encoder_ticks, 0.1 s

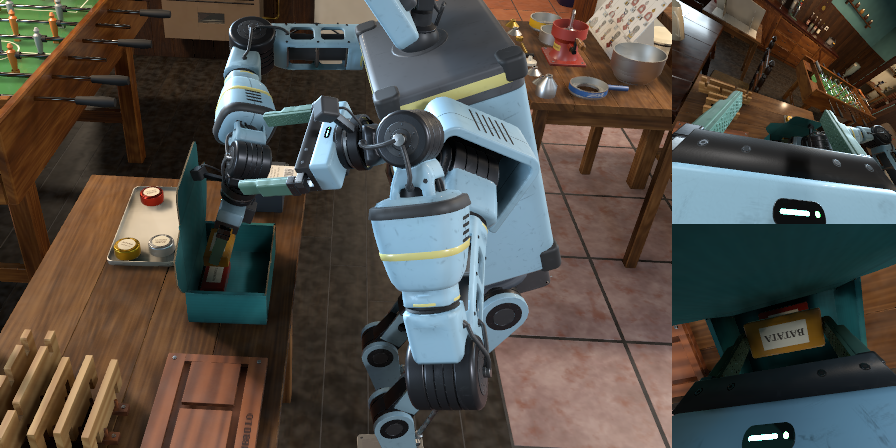R joints 113 6 -110 102 69 -75 107, 451 19 113, 32 -5 -95, -11 -99 1, 100. L joints 44 65 44 140 93 -87 -135, 354 353 518, 87 -38 -31, -27 -90 34, 110. Torso joints 455. Base. Camera 338 1187 1002, -9 -81 -59, -100 7 4
3332,2121,794,3204,2838,1192,3265,100,2545,2786,2545,3639,3109,1055,514,110,455,0,0,2048

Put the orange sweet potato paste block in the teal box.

3321,2117,786,3192,2822,1201,3259,95,2545,2785,2544,3639,3108,1056,514,110,455,0,0,2048
